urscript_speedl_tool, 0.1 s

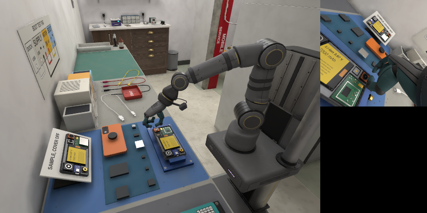R -23 465 568, 0 100 -1, -97 0 -25, 4, tips 15 27 90, 16 51 91, 5 37 60. Base. Camera 503, 1 54 84, 100 -1 0

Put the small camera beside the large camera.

speedl(in_tool([-0.090, 0.109, 0.009, 0.00, 0.00, 0.00]), a=5)
rq_move(228)
set_thumb([0.000, 0.000, 0.000])
set_index([0.000, 0.000, 0.000])
set_middle([0.000, 0.000, 0.000])
set_base([0.000, 0.000, 0.00])
